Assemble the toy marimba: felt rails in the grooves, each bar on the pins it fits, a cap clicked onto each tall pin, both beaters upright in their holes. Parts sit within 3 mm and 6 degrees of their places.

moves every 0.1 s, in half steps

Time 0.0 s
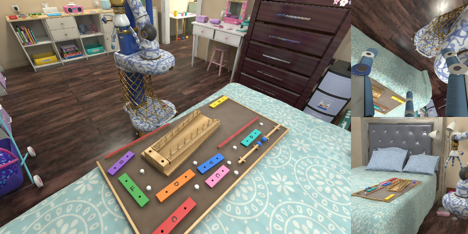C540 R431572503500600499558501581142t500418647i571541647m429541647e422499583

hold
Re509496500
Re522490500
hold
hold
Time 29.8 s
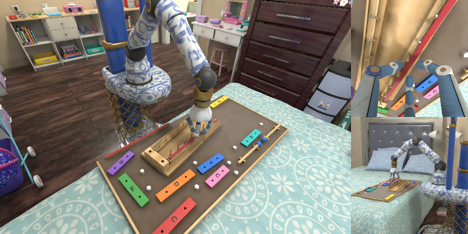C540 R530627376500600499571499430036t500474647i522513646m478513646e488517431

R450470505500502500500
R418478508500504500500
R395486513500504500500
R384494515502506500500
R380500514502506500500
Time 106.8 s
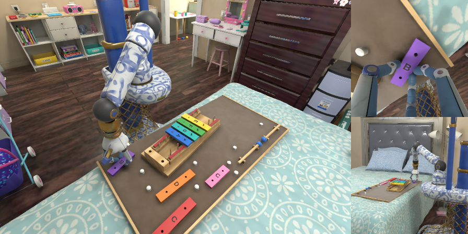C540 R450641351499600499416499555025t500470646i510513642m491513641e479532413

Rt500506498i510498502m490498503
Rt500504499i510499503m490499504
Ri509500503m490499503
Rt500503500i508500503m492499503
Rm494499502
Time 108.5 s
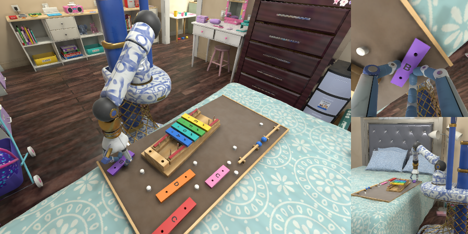C540 R450639351499600499416499554023t500471647i508513641m494513641e479531413

R510444502500478500500t500511497i511493503m488493503
R520428504502464500500t500509498i512495503m488495503
R533428509502452500500t500507498i509496502m491496502
R548438515502446500500t500505498i504499500m496498500
R558456517502444498500t500504499i502499500m498499500
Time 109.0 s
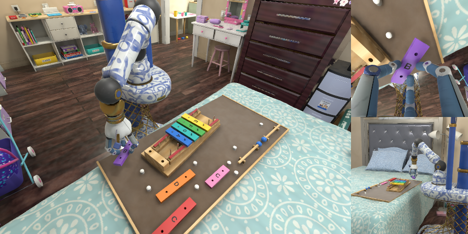C540 R457623353499600499403499523034t500472647i520513646m481513646e480521422

R564468518502442498500t500503499i502499500m498499500
R565480519500444498500t500505498i499497499m501497499e518482529
R569488522500444500500t500507498i497496498m503496498e519484527
R569496522502444500500t500507498i495495498m504495498e514488522
R569498520502444498500t500509497i494494497m506494497e510490519
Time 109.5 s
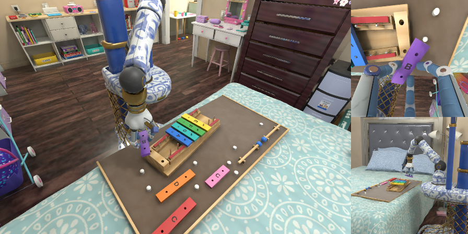C540 R473618358499600499403499476035t500472647i520514645m481514646e483516429

R573498521502444498500
R577498523500444498500
R575500523500450498500t500507498i497495498m503495498
R571502522500456498500i498496499m502495499
R554508516500470498500t500506498i499496499m501495499
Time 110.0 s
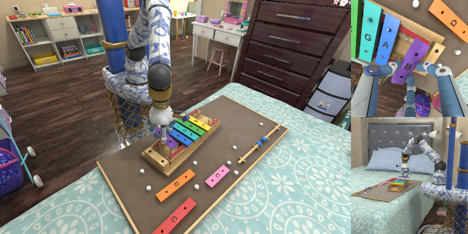C540 R492618364500600500426500433033t500472646i518514645m482514645e487514434

R535512510500484498500m501496499
R516510504t500505498i500496499m500496499
R504504501500498500500
Rt500505499i501497500
Rt500506498i499496499m501496499
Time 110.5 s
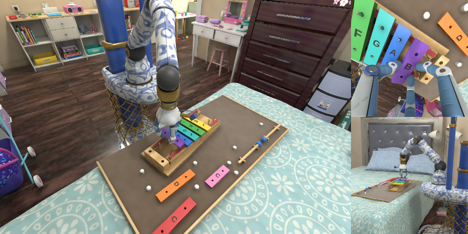C540 R499620366500600500434500425033t500472646i518514645m482514645e488515434

R500498500t500508498i497495498m503495498
R502500502495500503500t500507498i498495499
R502500502491500504500i498496499m502495499
R502500502488500506500t500506498i499496499m501496499
R502500502488500506500i500496499m500496499
